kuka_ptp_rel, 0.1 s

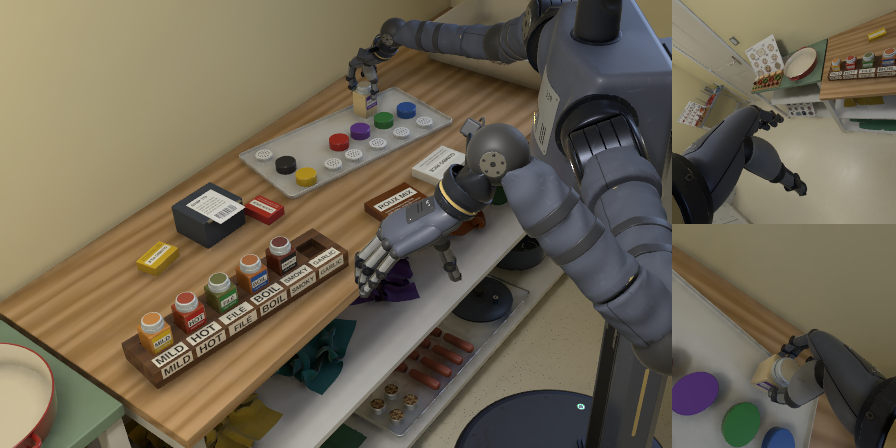R joints 9 57 8 51 47 -46 12, 440 -759 71, 0 0 -100, 71 -70 0, 46, tips 15 14 125, 24 75 126, 7 76 125, -10 40 66, -21 39 59. L joints -21 80 65 121 89 -98 22, 374 440 463, 0 0 -100, -100 0 0, 96, tips 15 12 123, 21 -106 124, 4 -106 125, -13 -107 122, -28 -104 102. Torso joints 808. Base. Camera 409 1328 1238, 5 -79 -61, -100 -1 -6

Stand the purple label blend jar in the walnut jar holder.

R: GRIP(28.3)
R: SET_thumb({thumb_x 0.9, thumb_y 12.1, thumb_z -3.0})
R: SET_index({index_x -1.0, index_y -5.5, index_z -1.0})
R: SET_middle({middle_x -1.0, middle_y -5.4, middle_z -2.3})
R: SET_ring({ring_x 0.0, ring_y 0.0, ring_z -2.0})
R: SET_little({little_x 0.0, little_y -1.0, little_z -1.0})
